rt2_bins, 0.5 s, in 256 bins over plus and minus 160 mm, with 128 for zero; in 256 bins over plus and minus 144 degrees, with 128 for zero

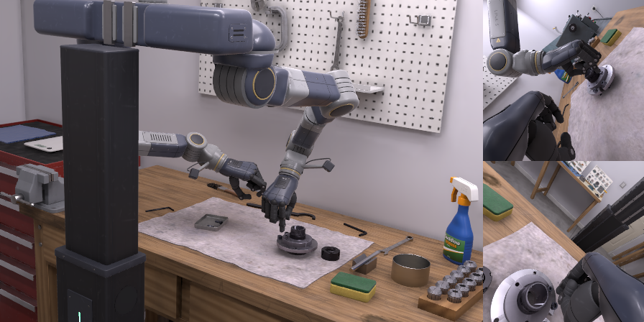R 423 -106 72, 0 0 -100, -99 -11 0, 0, tips 21 44 80, 17 48 125, 6 43 74, -10 40 66, -22 39 60. L 502 40 101, 40 -32 -86, -15 90 -40, 9, tips 18 -30 106, 18 -64 108, 6 -44 74, -10 -40 66, -21 -39 60. Base. Camera -932 -957 677, 78 57 -26, 60 -80 4

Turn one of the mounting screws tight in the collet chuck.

0 130 118 122 128 128 128 255 128 128 128 128 128 128 128 128 128 128 128 128 128 128 128 128 128 128 128 128 128 232 128 128 128 128 128 128 128 128 128 128 128 128 128 128 128 128 128 128
